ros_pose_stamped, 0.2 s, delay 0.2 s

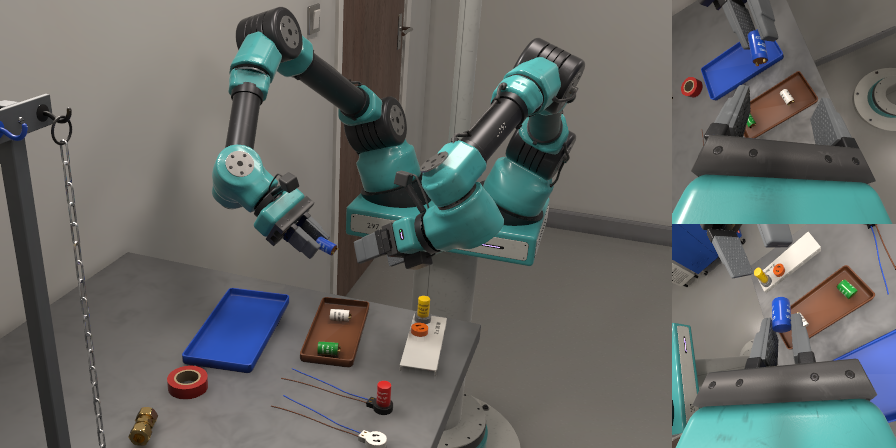R 723 -93 996, 6 83 -56, 94 -23 -24, 20. L 722 24 1001, -14 -83 -55, -84 39 -38, 76. Camera 1857 362 1574, -86 -32 -40, -35 94 2
right_pose: {position: {x: 0.7228, y: -0.0927, z: 0.9964}, orientation: {x: -0.726, y: -0.503, z: -0.292, w: 0.366}}
right_gripper: {position: 0.0197}
left_pose: {position: {x: 0.7224, y: 0.0239, z: 1.0012}, orientation: {x: 0.397, y: -0.785, z: 0.383, w: 0.282}}
left_gripper: {position: 0.0763}

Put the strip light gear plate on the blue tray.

right_pose: {position: {x: 0.7263, y: -0.1147, z: 1.0119}, orientation: {x: -0.848, y: -0.282, z: -0.164, w: 0.418}}
right_gripper: {position: 0.0000}
left_pose: {position: {x: 0.7334, y: 0.0417, z: 0.9946}, orientation: {x: 0.121, y: -0.890, z: 0.389, w: 0.205}}
